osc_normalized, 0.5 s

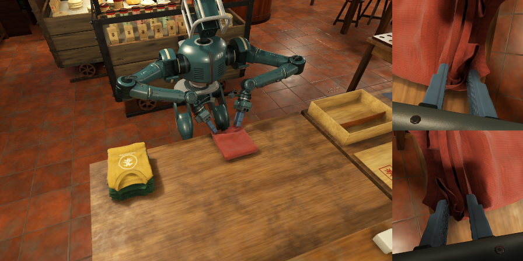R 414 -83 836, 48 43 -77, 85 -2 52, 24. L 412 49 836, 47 -43 -77, -85 0 -52, 26. Base. Camera 1260 -441 1691, -70 22 -68, 32 95 -2

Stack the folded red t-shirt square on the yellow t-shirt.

[-0.134, 0.006, -0.008, 0.002, 0.242, -0.002, 0.56, -0.135, 0.000, -0.010, -0.001, 0.243, 0.002, 0.54, 0.000, 0.000, 0.000]
